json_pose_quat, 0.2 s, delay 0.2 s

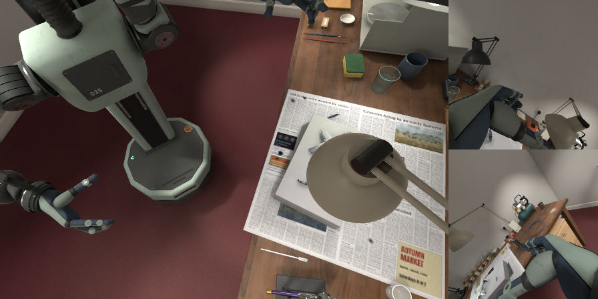R 492 -93 1043, 13 99 -6, 95 -14 -29, 81, tips 13 -10 103, 18 89 104, 3 90 105, -11 90 102. L 438 402 1229, 93 -37 -4, -37 -93 10, 77, tips 13 10 103, 16 -89 104, 3 -71 103, -11 -76 103. Camera 744 114 1522, -41 14 -90, 48 87 -9
{"right": {"position": [0.492, -0.093, 1.043], "rotation": [0.522, -0.612, -0.394, -0.444], "gripper": 0.081, "thumb": [0.013, -0.010, 0.103], "index": [0.018, 0.089, 0.104], "middle": [0.003, 0.090, 0.105], "ring": [-0.011, 0.090, 0.102]}, "left": {"position": [0.438, 0.402, 1.229], "rotation": [0.165, 0.715, -0.100, 0.671], "gripper": 0.077, "thumb": [0.013, 0.010, 0.103], "index": [0.016, -0.089, 0.104], "middle": [0.003, -0.071, 0.103], "ring": [-0.011, -0.076, 0.103]}}

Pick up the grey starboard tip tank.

{"right": {"position": [0.493, -0.092, 1.043]}, "left": {"rotation": [0.165, 0.715, -0.100, 0.672], "gripper": 0.060, "index": [0.013, -0.089, 0.104], "middle": [0.005, -0.037, 0.066], "ring": [-0.009, -0.033, 0.059]}}
